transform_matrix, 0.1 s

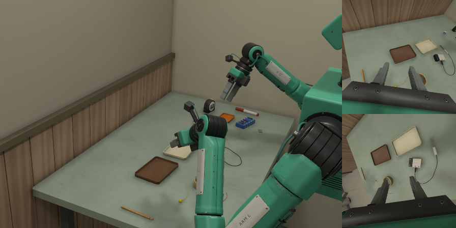R 539 -297 282, 28 37 -88, -10 -91 -41, 52. L 526 104 246, 69 -38 -62, -49 -87 0, 49. Camera -55 1201 891, 45 -80 -40, -86 -51 5
right matrix: 0.955 -0.096 0.281 0.539 -0.201 -0.905 0.374 -0.297 0.218 -0.413 -0.884 0.282; gripper: 0.052
left matrix: 0.539 -0.487 0.687 0.526 -0.302 -0.873 -0.382 0.104 0.786 -0.001 -0.618 0.246; gripper: 0.049

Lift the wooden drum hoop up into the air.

right matrix: 0.929 -0.292 0.226 0.537 -0.351 -0.888 0.296 -0.275 0.114 -0.354 -0.928 0.264; gripper: 0.044
left matrix: 0.567 -0.525 0.635 0.507 -0.351 -0.851 -0.390 0.063 0.745 -0.002 -0.667 0.223; gripper: 0.041
